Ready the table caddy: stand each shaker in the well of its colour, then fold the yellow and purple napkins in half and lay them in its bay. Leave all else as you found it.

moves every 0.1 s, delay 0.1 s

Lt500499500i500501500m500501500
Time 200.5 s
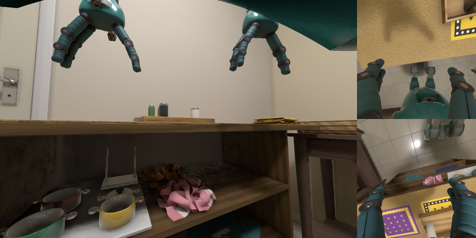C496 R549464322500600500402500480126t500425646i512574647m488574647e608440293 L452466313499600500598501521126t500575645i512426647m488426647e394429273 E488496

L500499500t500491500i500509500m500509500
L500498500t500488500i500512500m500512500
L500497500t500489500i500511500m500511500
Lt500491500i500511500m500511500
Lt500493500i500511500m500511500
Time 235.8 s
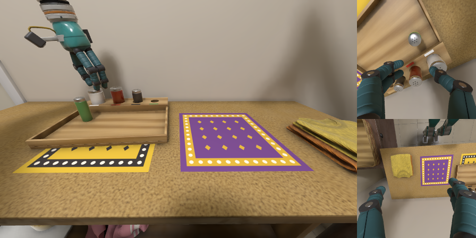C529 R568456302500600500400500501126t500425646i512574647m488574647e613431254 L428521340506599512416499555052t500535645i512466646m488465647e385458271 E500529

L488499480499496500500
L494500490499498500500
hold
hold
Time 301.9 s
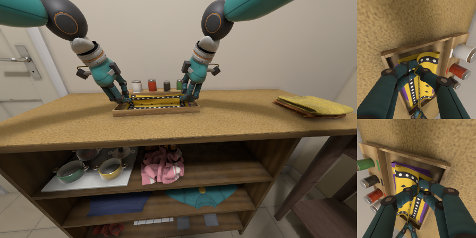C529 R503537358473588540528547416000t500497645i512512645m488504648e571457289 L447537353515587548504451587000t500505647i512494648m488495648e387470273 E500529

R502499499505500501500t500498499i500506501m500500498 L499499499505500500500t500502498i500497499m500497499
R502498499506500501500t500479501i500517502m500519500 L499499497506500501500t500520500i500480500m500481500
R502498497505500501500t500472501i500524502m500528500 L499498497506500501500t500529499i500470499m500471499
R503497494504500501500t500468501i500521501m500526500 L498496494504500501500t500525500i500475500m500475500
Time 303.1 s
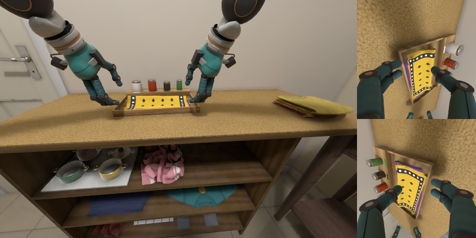C529 R509527348471583548528555421060t500461646i512538647m488538646e583446283 L445526342515582555504444583060t500539646i512462647m488462647e378464265 E500529

R507462487494500499500 L504463480495501500500
R507468488495500499500 L504469482496501500500
R505476492e505486492 L503477486497500500500
R502488496498500500500 L501489493
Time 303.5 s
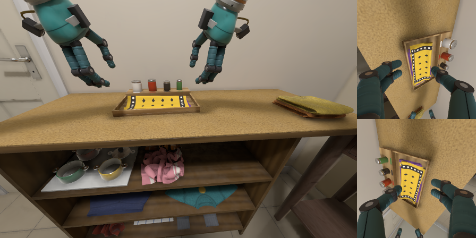C528 R512511343473587541528548417060t500461646i512538647m488538646e587438279 L446510334516586549504449586060t500539646i512462647m488462647e376456262 E500529

R500496499499500500500
L500501500
hold
hold
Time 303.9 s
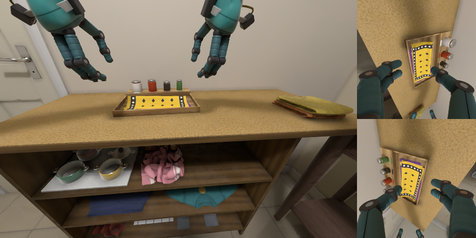C529 R512508342473588540528547416060t500461646i512538647m488538646e587436277 L446508332515586548504451587060t500539646i512462647m488462647e376454261 E500529

hold
hold
hold
hold
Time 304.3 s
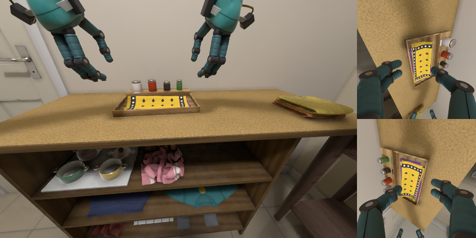C529 R512508342473588540528547416060t500461646i512538647m488538646e587436277 L447508332515586548504451587060t500539646i512462647m488462647e376454261 E500529

hold
hold
hold
hold
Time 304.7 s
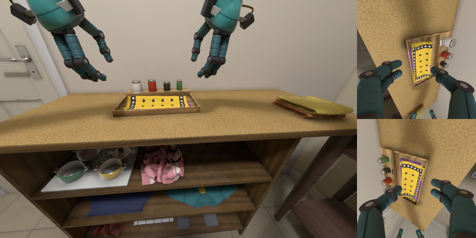C529 R512508342473588540528547416060t500461646i512538647m488538646e587436277 L447508332515586548504451587060t500539646i512462647m488462647e376454261 E500529

done
